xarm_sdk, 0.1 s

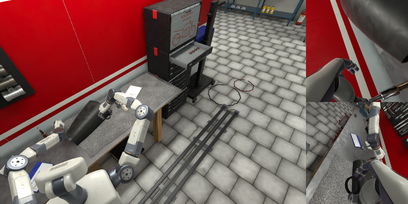R 578 -313 289, 14 -1 -99, 4 100 0, 42, tips 15 18 125, 24 77 125, 6 74 125, -10 41 65, -21 39 58. L 799 86 197, 62 66 -43, -73 69 0, 75, tips 15 -2 124, 24 -92 125, 6 -91 125, -10 -40 67, -21 -39 60. Base. Camera -309 -192 1250, 59 -37 -71, -56 -82 -4
right.set_servo_cartesian([578.0, -312.8, 289.1, -179.9, 8.3, 178.0])
right.set_gripper_position(376)
right.move_thumb(15.1, 17.9, 124.8)
right.move_index(23.7, 76.6, 125.2)
right.move_middle(6.1, 74.2, 125.4)
right.move_ring(-9.7, 40.7, 65.0)
right.move_little(-21.4, 39.3, 58.3)
left.set_servo_cartesian([798.9, 85.9, 196.5, 179.9, 64.8, -133.5])
left.set_gripper_position(660)
left.move_thumb(15.1, -2.1, 124.5)
left.move_index(23.9, -91.8, 125.3)
left.move_middle(5.8, -91.4, 125.3)
left.move_ring(-10.0, -40.1, 66.6)
left.move_little(-21.5, -39.1, 60.0)
base.move(0.0, 0.0, 0.0)

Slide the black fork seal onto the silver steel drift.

right.set_servo_cartesian([577.8, -312.8, 283.3, -179.9, 8.3, 178.0])
right.set_gripper_position(359)
right.move_thumb(15.0, 19.7, 124.4)
right.move_index(23.7, 75.7, 125.2)
right.move_middle(6.1, 73.3, 125.2)
right.move_ring(-9.7, 40.7, 65.2)
right.move_little(-20.9, 39.3, 57.6)
left.set_servo_cartesian([799.2, 86.0, 190.8, 180.0, 64.8, -133.4])
left.set_gripper_position(657)
left.move_thumb(15.1, -1.9, 124.5)
left.move_index(23.9, -92.0, 125.3)
left.move_middle(5.8, -91.8, 125.4)
left.move_ring(-10.0, -40.3, 66.7)
left.move_little(-21.3, -39.1, 60.1)
base.move(0.0, -0.1, 0.0)
